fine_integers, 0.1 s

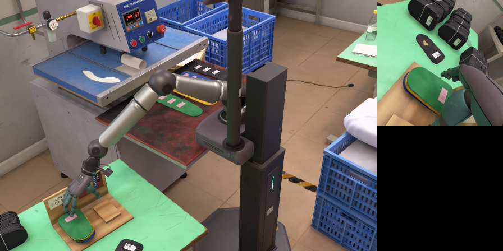R 266 672 117, 0 0 -100, 6 100 0, 96, tips 15 -18 120, 21 107 123, 4 112 122, -13 113 119, -28 110 98. Base. Camera -865 1188 1296, 58 -57 -58, -72 -69 -5
26556,67201,11667,896,31385,-13,9600,1540,-1800,12028,2102,10739,12349,365,11210,12229,-1271,11262,11851,-2827,10975,9832,0,0,0

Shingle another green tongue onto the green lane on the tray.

26621,67887,11075,892,31384,-21,9600,1544,-1809,12025,2136,11140,12126,371,11239,12222,-1266,11279,11845,-2814,10980,9869,-2,-7,0
